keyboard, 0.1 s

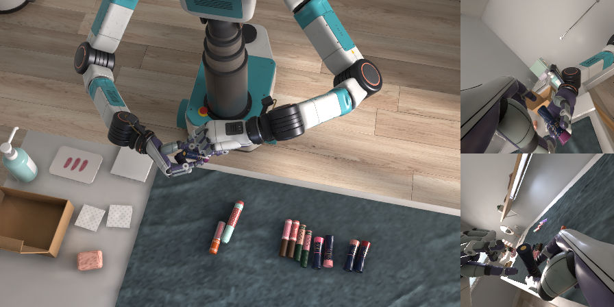R -113 1212 618, 100 -7 7, 8 18 -98, 1, tips 15 31 122, 16 60 122, 7 33 70, -8 29 64, -17 31 56. L -96 1158 619, -54 83 -10, 84 55 2, 45, tips 15 -5 122, 16 -93 121, 6 -37 86, -8 -31 78, -18 -32 70. Camera 1326, -2 89 46, 100 3 0

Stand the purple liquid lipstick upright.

R> a4 w2 k1 q1 j2 x1 L> a3 r1 w3 k1 e3 l2 x11 thumb 0 -2 0 index -1 3 0
